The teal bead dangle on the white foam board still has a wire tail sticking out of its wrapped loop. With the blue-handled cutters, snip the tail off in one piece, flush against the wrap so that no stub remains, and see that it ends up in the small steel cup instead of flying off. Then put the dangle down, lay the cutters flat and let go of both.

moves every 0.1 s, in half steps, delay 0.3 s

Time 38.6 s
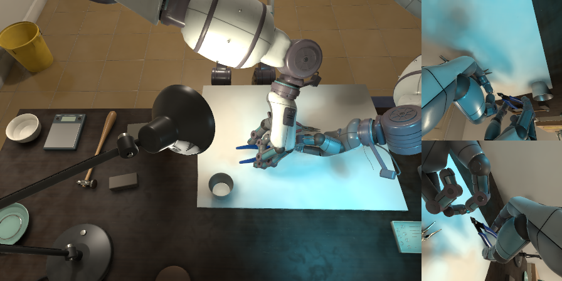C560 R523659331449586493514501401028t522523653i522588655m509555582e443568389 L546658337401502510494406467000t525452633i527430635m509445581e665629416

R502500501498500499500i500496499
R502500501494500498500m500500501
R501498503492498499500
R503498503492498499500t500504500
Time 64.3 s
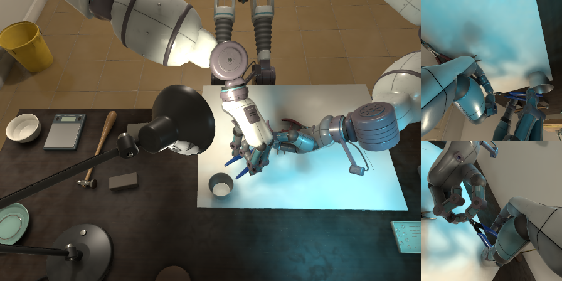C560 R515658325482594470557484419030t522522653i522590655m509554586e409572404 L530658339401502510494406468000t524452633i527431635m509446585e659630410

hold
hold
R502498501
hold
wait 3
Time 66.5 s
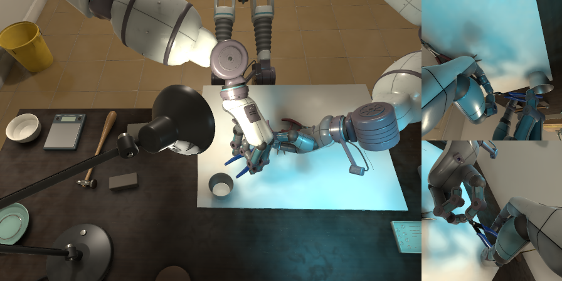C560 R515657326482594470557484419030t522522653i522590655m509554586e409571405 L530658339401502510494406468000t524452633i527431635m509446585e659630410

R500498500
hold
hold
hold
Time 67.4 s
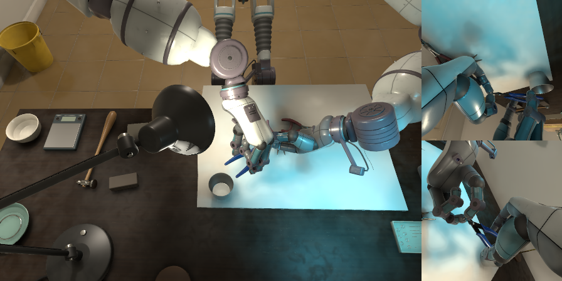C560 R515657325482594470557484419029t522522653i522590655m509554585e409571405 L530658339401502510494406468000t524452633i527431635m509446585e659630410

hold
hold
hold
Ri500494499m500500499
hold
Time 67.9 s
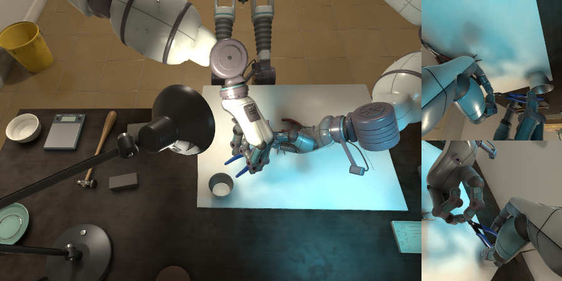C560 R515657326482594470557484419029t522522653i522590655m509554585e409571405 L530658339401502510494406468000t524452633i527431635m509446585e659630410

R501498498
Rt501506499
hold
hold
R500498500
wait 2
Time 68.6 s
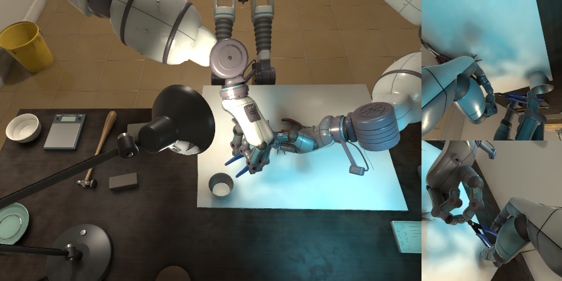C560 R515656325482594470557485419028t522523653i522589654m509554585e409571405 L530658339401502510494406468000t524452633i527431635m509446585e659630410

hold
R500498500
hold
hold
hold
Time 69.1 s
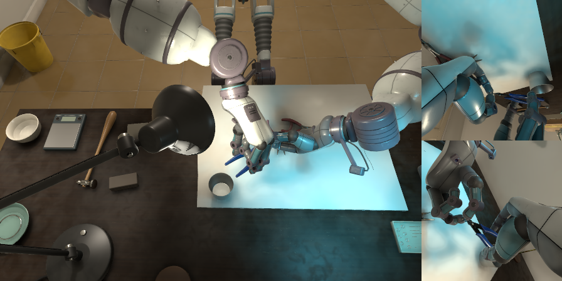C560 R515656325482594470557484419028t522523653i522589654m509554585e409571405 L530658339401502510494406468000t524452633i527431635m509446585e659630410

hold
hold
hold
hold
R499498502
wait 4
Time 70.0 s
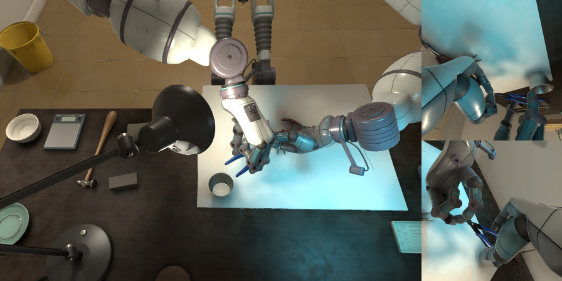C560 R515656325482594470557484419028t522523653i522589654m509554585e409570405 L530658339401502510494406468000t524452633i527431635m509446585e659630410

Rt501508499i501492499m500500499
Rt501510499i501490499m500501497
Rm500500496
hold
Rm500501497
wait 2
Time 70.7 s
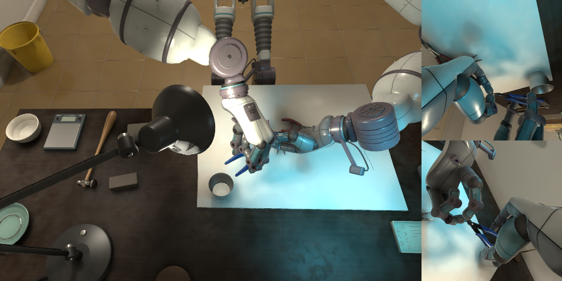C560 R515656325482594470557484419028t522524653i522588655m509555582e409570405 L530658339401502510494406468000t524452633i527431635m509446585e659630410

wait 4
R500498500497500501500
R502498501496500500500 L500500500500502500500
R502500501493500501500 L500500500500504500500
R499502502492502503500 L501500498499506502500
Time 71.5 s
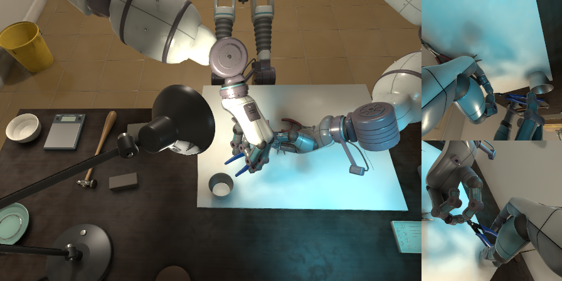C560 R515656325482594470557484419028t522524653i522588655m509556579e409570405 L530658339401502510494406468000t524452633i527431635m509446585e659630410

R499502502490502502500 L501500498499506502500
R501502503490502502500 L500502500500508500500
R501502503490502502500 L500500500500508500500
R501500503488500502500 L498500499500508500500
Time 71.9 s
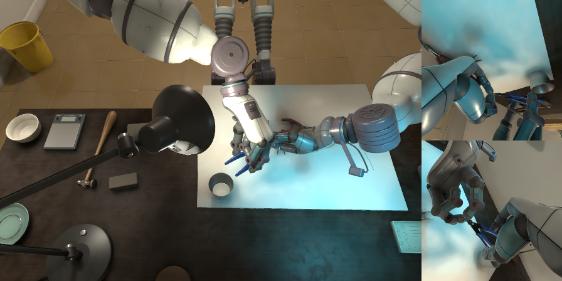C560 R515656325481592465556481420028t522524653i522588655m509556579e409571405 L530658339401502513494405468000t524452633i527431635m509446585e658630409

R501500503488502503500 L501500498500506500500
R501502503488502503500 L501500498500506500500
R501502503488502502500 L500498500500508500500
R499502502488502502500 L498500499500508500500
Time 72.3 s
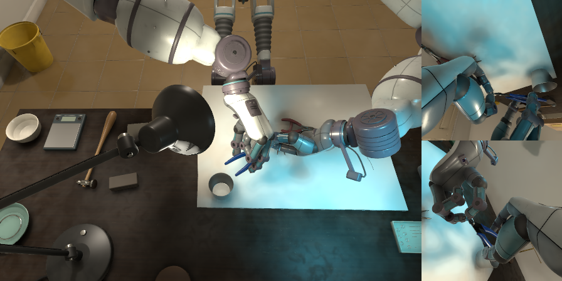C560 R515656326480589459556476421028t522524653i522588655m509556579e408574404 L530658339402502519492405468000t524452633i527431635m509446585e656631408

R501500503490502502500 L498500499500506500500
R502500501490502502500 L501500498500506500500
R502500501493502501500
R501502503496502500500 L500500500500504500500
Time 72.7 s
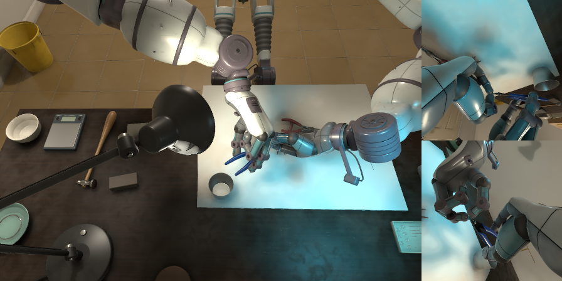C560 R515656326477584451555470422028t522524653i522588655m509556579e408577403 L530658339403502524491405469000t524452633i527431634m509446585e654631406

R499502502497500501500
hold
hold
hold
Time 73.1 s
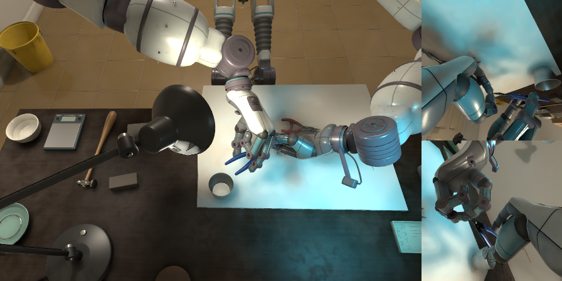C560 R515656326476582447554466423028t522524653i522588655m509556579e409578403 L530658339404502527490406469000t524452633i527431634m509446585e653631405

Rt500507499i501493498
Rt500506499i501494499
Rt500505499i500495499m500499501
Rt500504499i500495499m500499502
Ri500496499m500499503
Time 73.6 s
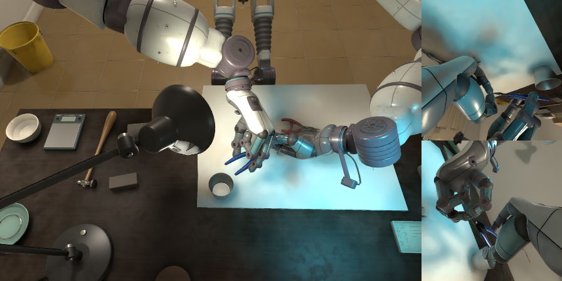C560 R515656326476581447555466423028t522524653i522588655m509556579e409578403 L530658339404502528490406469000t524452633i527431634m509446585e652631405

Rt500504500m500500503
Rm500500503
Rt500504500m500500503
hold
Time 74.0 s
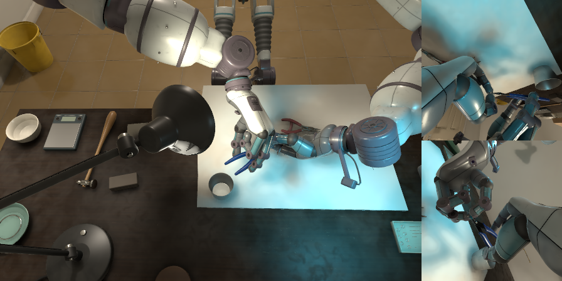C560 R515656326476581447555466423028t522523653i522589655m509555581e409578403 L530658339404502527490406469000t524452633i527431634m509446585e653631405

Ri500496500m500499502
hold
hold
hold
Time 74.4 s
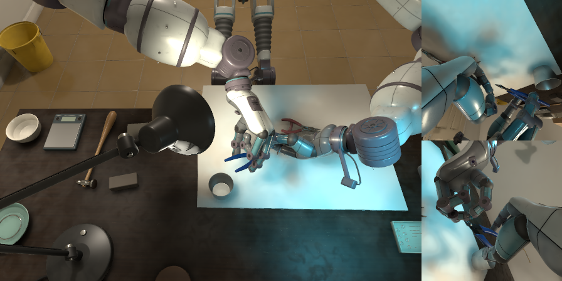C560 R515656326476581447555466423029t522522653i522589654m509555584e409578403 L530658339404502527490406469000t524452633i527431634m509446585e653631405

R501500498503500499500m500500501
R499500497507500499500 L500500500500504500500
R496500494510498498500 L501500498500506500500
R494502493512498497500t500504499 L501500498500508500500
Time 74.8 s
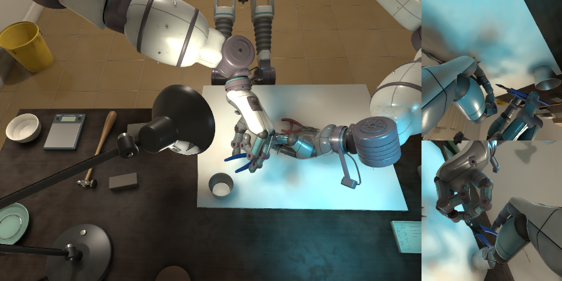C560 R515656326476581447555466423029t522522653i522590655m509554586e409578403 L530658339404502527489406469000t524452633i527431634m509446585e652631405

R494502493514498497500 L500500500500508500500
R496500494514498497500 L498500499500508500500
R498500495512498497500e500484504 L501500498500510500500
R499500497512498497500 L501500498500510500500
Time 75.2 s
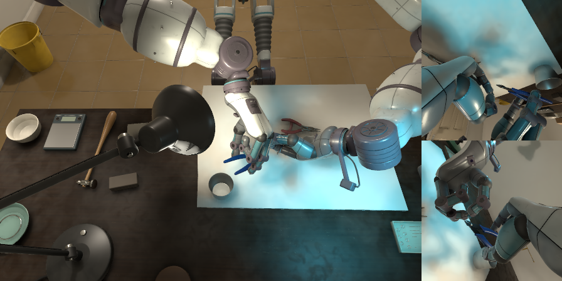C560 R515656325477585452555471422029t522522653i522590655m509554586e408577403 L531658339405502531488406469000t524452633i527431634m509446585e651631404

R499502497514498497500 L501500498500508500500
R499500497514498497500 L498500499500508500500
R501500498511498496500 L500498500500508500500
R501500498508498497500 L500500500500506500500
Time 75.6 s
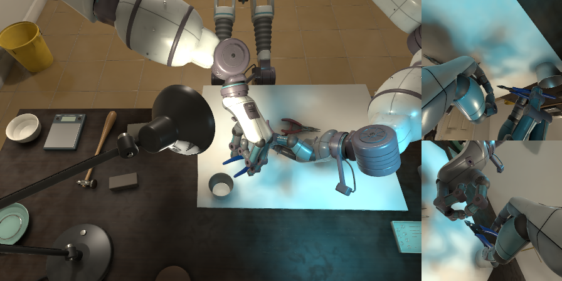C560 R514657324480590460556477420030t522522653i522590655m509554586e408574404 L531658339407502538486406470000t524452633i527431634m509446585e648631401

R500500500507498499500
L500500500500502500500
R502500501
hold
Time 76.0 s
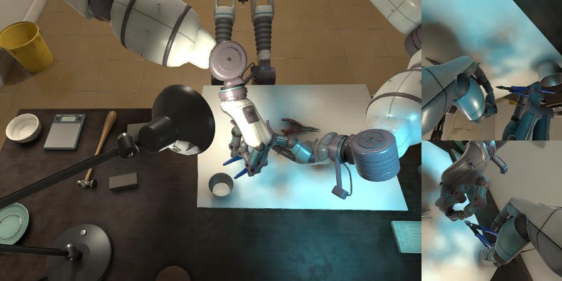C560 R514657324482593467556482419030t522522653i522590655m509554586e408572405 L531658339409502542485406471000t524452633i527431634m509446585e646630400

R500500500
hold
hold
R500498500 L500500500502500501500
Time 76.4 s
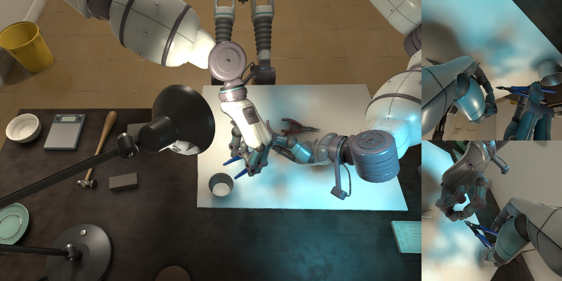C560 R514657324482593469557484419030t522522653i522590655m509554586e408572405 L531658339410502543484406471000t524452633i527431634m509446585e645630400

R500496500 L500500500504500502500
R502492501 L500500500505502504500
R501490503 L500500500505502504500
R501490503 L500502500505500504500
R499490502 L500500500507500505500
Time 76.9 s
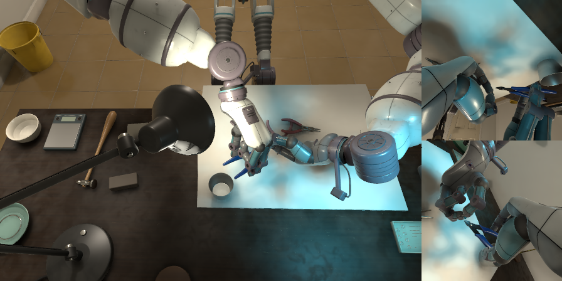C560 R514657324482593469557484419030t522522653i522590655m509554586e408571405 L531658339410501543485406470000t524452633i527431634m509446585e645631399

R500492500 L500500500507502505500
R500494500 L500500500506502502500
R502496501 L500500500504500502500
R502496501 L500500500
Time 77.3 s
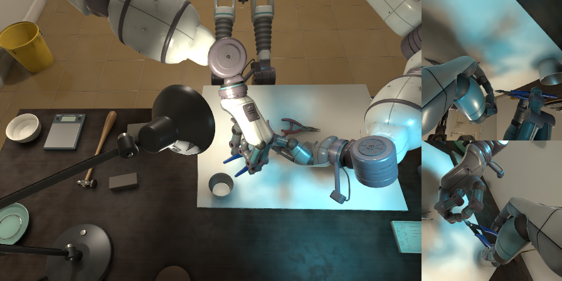C560 R514655325482593469557484419030t522522653i522590655m509554586e408570405 L531658339410496544488407466000t524452633i527431634m509446585e644633399

hold
hold
hold
hold
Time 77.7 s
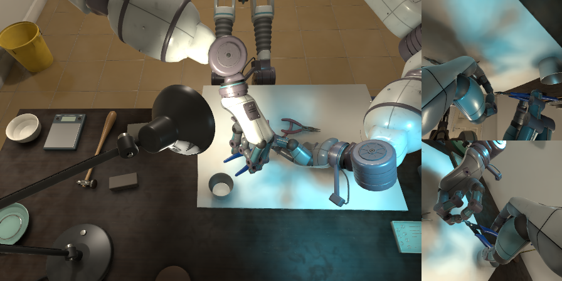C560 R515654325482593469557484419030t522522653i522590655m509554586e408570406 L531658339411493544489407464000t524452633i527431634m509446585e643633399

hold
R501498503
hold
R502500501
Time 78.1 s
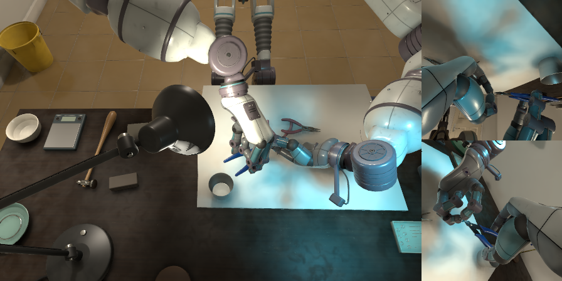C560 R515654325482593469557484419030t522522653i522590655m509554586e408570406 L531658339411493544489407464000t524452633i527431634m509446585e643633399

hold
R502500501
hold
hold
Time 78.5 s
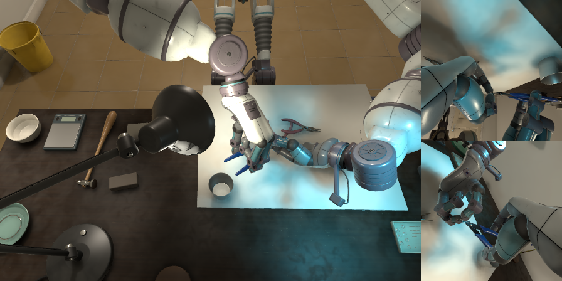C560 R515654325482593469557484419030t522522653i522590655m509554586e408570405 L531658339411493544489407464000t524452633i527431634m509446585e643633399

hold
R502500501
hold
hold
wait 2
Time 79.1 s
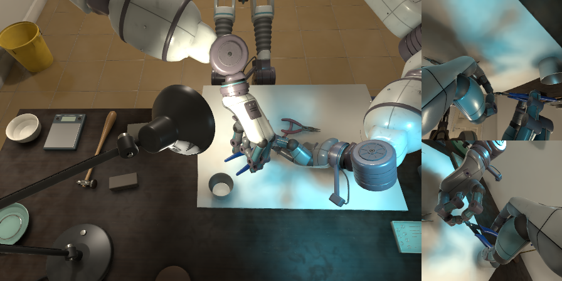C560 R515654325482593469557484419030t522522653i522590655m509554586e409570405 L531658339411493544489407464000t524452633i527431634m509446585e643633399

R500498500
hold
R499498502
R499498502
R500496500
hold
R500498500
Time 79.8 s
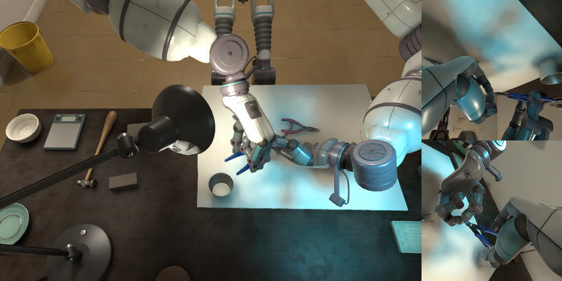C560 R515654326482593469557484419030t522522653i522590655m509554586e409570405 L531658339411493544489407464000t524452633i527431634m509446585e643633399

hold
R500498500
hold
hold
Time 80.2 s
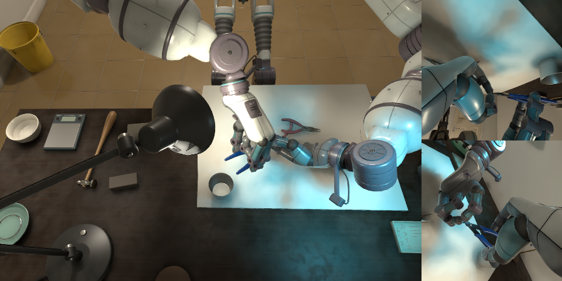C560 R515653326482593469557484419030t522522653i522590655m509554586e409569406 L531658339411493544489407464000t524452633i527431634m509446585e643633399

hold
Rt499505500
hold
Rm500500499
hold
R500498500
hold
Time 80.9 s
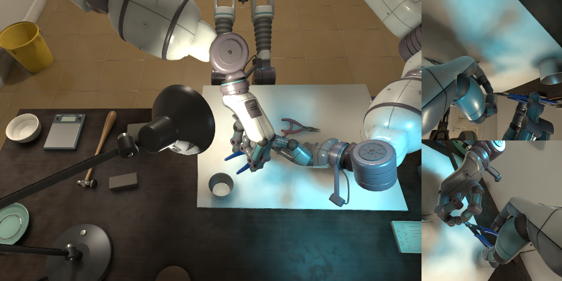C560 R515653326482593469557484419030t521522653i522590655m509554586e409569406 L531658339411493544489407464000t524452633i527431634m509446585e643633399

hold
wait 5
R501498498
hold
hold
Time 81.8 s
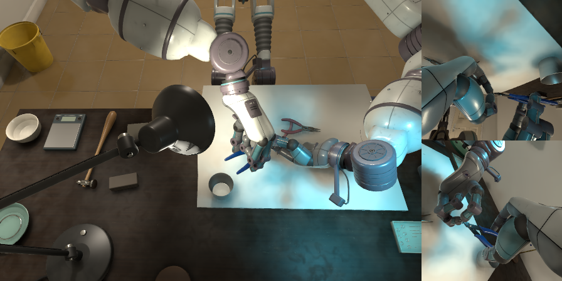C560 R515653326482593469557484419030t521522653i522590655m509554585e409569406 L531658339411493544489407464000t524452633i527431634m509446585e643633399

R502500501t501505500
hold
hold
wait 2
Ri501494499m500501499
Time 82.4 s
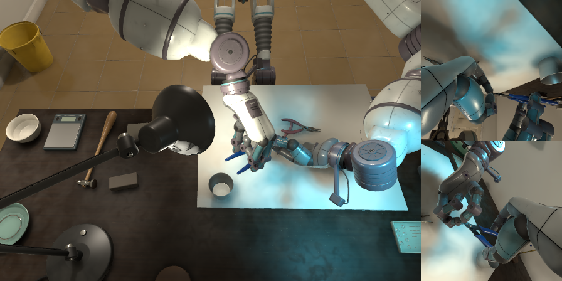C560 R516653325482593469557484419030t521522654i522590655m509554585e409569405 L531658339411493544489407464000t524452633i527431634m509446585e643633399

Rt502506499
hold
R502498501t501506499m500500499
hold
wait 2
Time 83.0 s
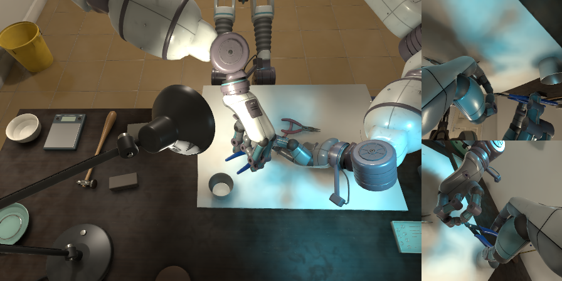C560 R516653325482593469557484419029t522523654i522589655m509555585e409569405 L531658339411493544489407464000t524452633i527431634m509446585e643633399

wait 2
Rt502509499i501491498m500500499
Rt502510499i501490498m500501497
Ri501490498
Rt502510499m500500497
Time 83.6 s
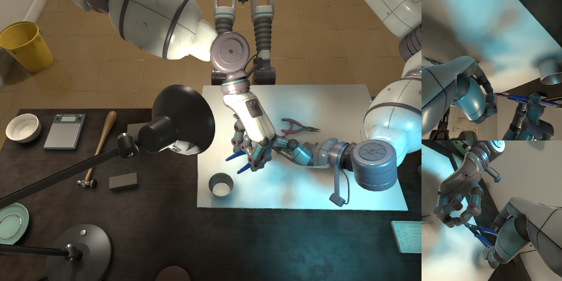C560 R516652325482593469557484419029t522523653i522589655m509555584e409569405 L531658339411493544489407464000t524452633i527431634m509446585e643633399

Rm500500498
hold
hold
Lt501498499i500501500
R500500500 Li500502500m500499499
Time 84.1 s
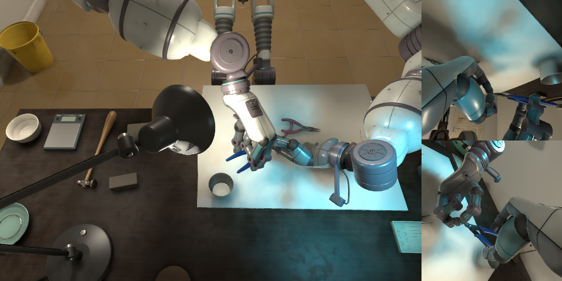C560 R516652325482593469557484419027t522524653i522588654m509555580e409569405 L531658339411493544489407464000t524452633i527431634m509446585e643633399

Lt501497499m500499498
Lt501498500i500501500
Lm500500501
hold
hold
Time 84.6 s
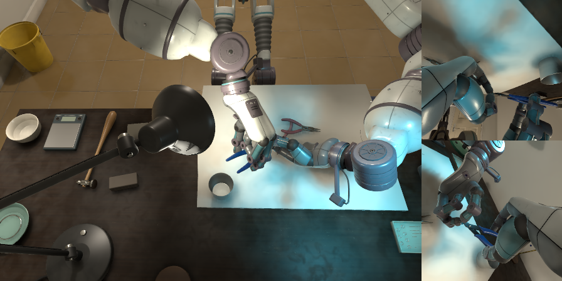C560 R516652325482593469557484419027t522524653i522588654m509556580e409569405 L531658339411493544489407464000t524452633i527431635m509445585e643633399

R498500499 L496498498
R494498498e501492503 L493498497e494492493
R490498493 L490498493
R486498492497500501500 L486496492
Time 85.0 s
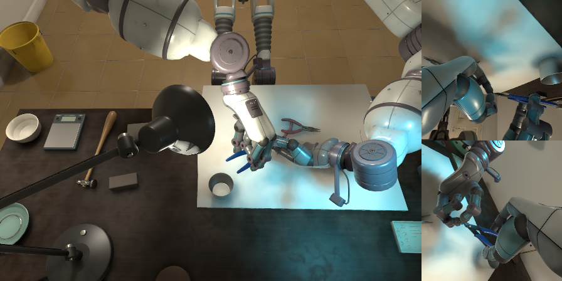C560 R516652325482593469557484419027t522524653i522588654m509556580e409569405 L531658339411493544489407464000t524451633i527431635m509445585e643633399

R481500488 L480494487499500497500
R477500483497502501500 L476492485
R474500485497502501500 L474492485499500497500
R476500485496500500500 L474494485499500497500
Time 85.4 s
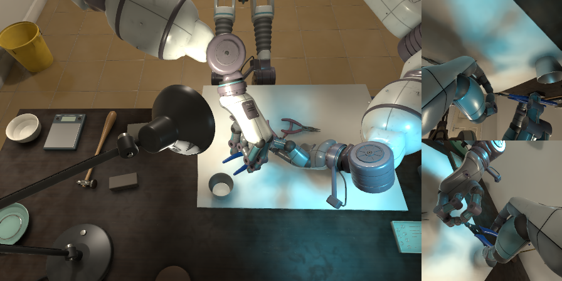C560 R513652324482593468557484420027t522524653i522588654m509556580e408568406 L529657338411493544489408464000t525451633i527431635m509445585e641632398

R476500485496500500500 L476494485499500497500
R476502485497502503500 L476494485499500497500
R477502483497502503500 L475494483499500497500
R478502484496500500500 L477494483499500497500
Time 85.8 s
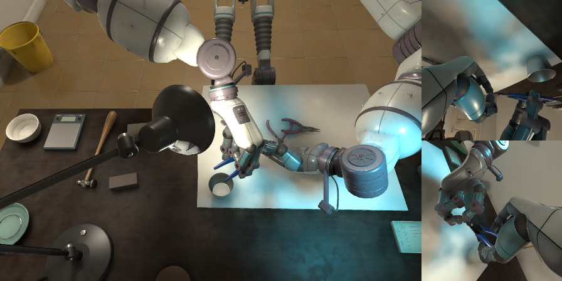C560 R508652320481592466557482420027t522524653i522588654m509556579e405569408 L523655334411495544487407464000t525451633i527431635m509445585e636631394

R480502487496500500500 L478496486499500497500
R482500490 L481498489
R488500493 L486498492
R493500495499500502500 L492498494
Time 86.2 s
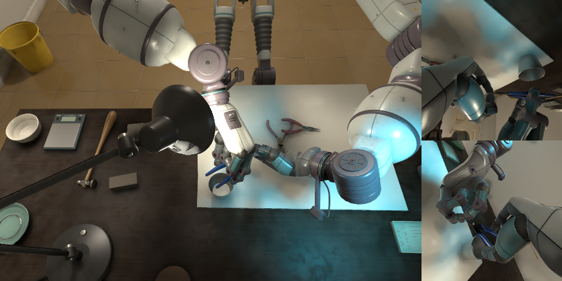C560 R503653316480591464557480420027t522524654i522588654m509556579e403571409 L518654330411497545485408465000t525451633i527431635m509445585e630630391

L496498498498500499500
L498498499
hold
R500500500
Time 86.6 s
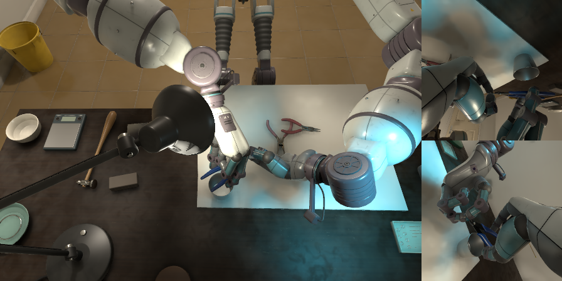C560 R500653315479590463557480420027t522524654i522588654m509556579e401572410 L516654329411498545485407465000t525451633i527430635m509445585e626629389

hold
R496500498 L496500498
R493498495498502499500 L493500497
R488498493 L486498492501500498500
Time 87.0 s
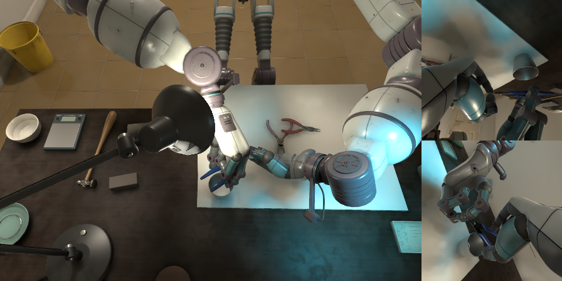C560 R500653315479590463557480420027t522524654i522588654m509556579e401571410 L515654329411498545485407466000t525451633i527430635m509445585e626629389

R482498490499500497500e495496507 L483496488499500497500
R476498485e489496511 L476496485e477486488
R473496482499500497500 L472496484499500497500
R471498481499500497500 L471496481
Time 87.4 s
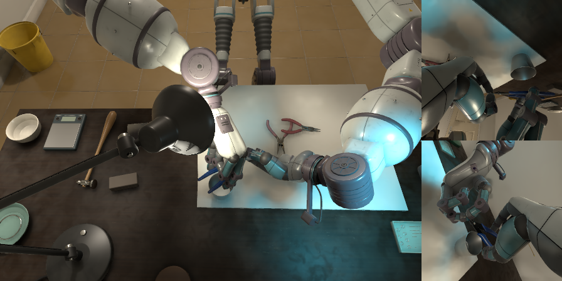C560 R498653314479590462556479420027t522524654i522588654m509556579e400572411 L514654328411499545484408465000t525451633i527430635m509445585e624629388

R471498481499500497500 L470496483499500497500
R471498481499500497500 L471498481497500497500
R470498483499500497500 L471498481
R470500483499500497500 L470498483499498497500
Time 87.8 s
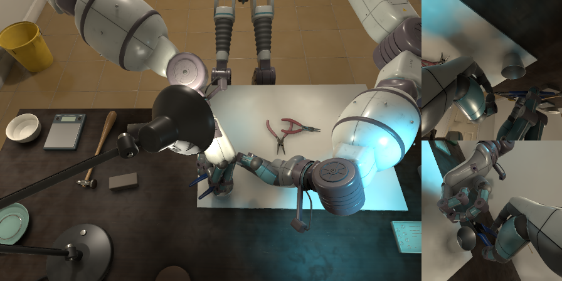C560 R492652310481590462556478420027t523524654i522588654m509556579e398572413 L508653324411500545483408466000t525451633i527430635m509445585e618626385

R471500481499500497500 L472498484500498496500
R477500483499502497500 L474498485
R480500487499502497500 L480498487499500497500
R484500491499500497500 L483498488i500502499
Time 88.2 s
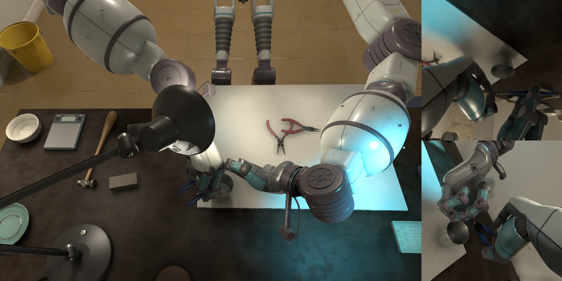C560 R486652306483591461556476420027t523524654i522588654m509556579e395573416 L502653320411503545481408467000t525451633i527431635m509445585e610624382

R488500493 L489498491
R492500494498500499500 L491500496498500499500
R494500498 L494500498
L496500498
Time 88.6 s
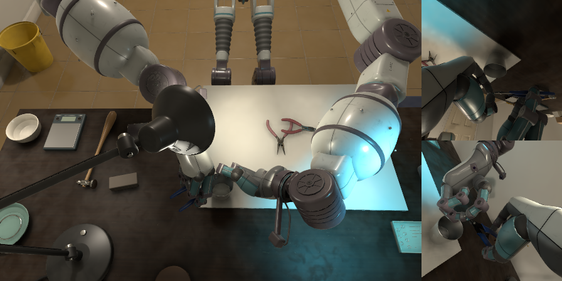C560 R482652303484591461555475420027t523524654i522588654m509556579e393575417 L497652317411505545479408467000t525451633i527431635m509445585e603623381

hold
hold
hold
hold
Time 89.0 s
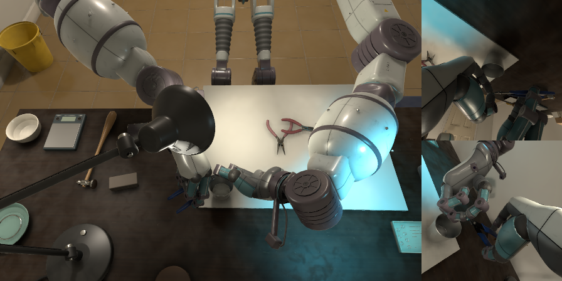C560 R481652302485590460555474420027t523524654i522588654m509556579e392575418 L496652316411505545479408468000t525451633i527431635m509445585e601622380

hold
Lm500500501
Lt500499499i500501500
L501500498m500500502
L499500497
Lm500500502
L498500499t499500500
